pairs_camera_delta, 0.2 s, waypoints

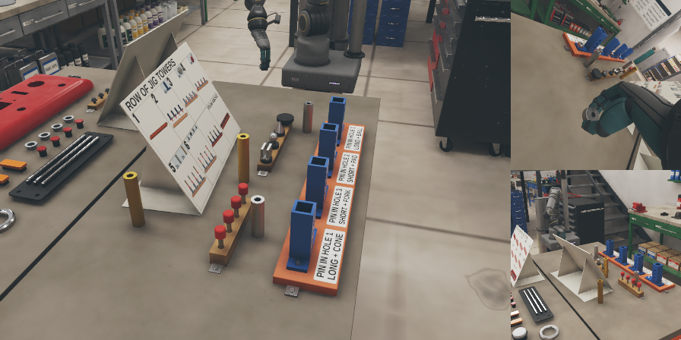R 29 -349 1503, 0 84 54, 16 53 -83, 22, tips 13 21 104, 18 56 105, 4 55 105. Base. Camera 1521, 0 -84 -54

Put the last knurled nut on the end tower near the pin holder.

position x=+58 y=-8 z=-43 rotation rx=+0.0 ry=-3.6 rz=-2.3 grip=-14 thumb thumb_x=+2 thumb_y=+15 thumb_z=-4 index index_x=-1 index_y=-11 index_z=-3 middle middle_x=+0 middle_y=-5 middle_z=-1 | base forward=+0 left=+0 turn_left=+0.0
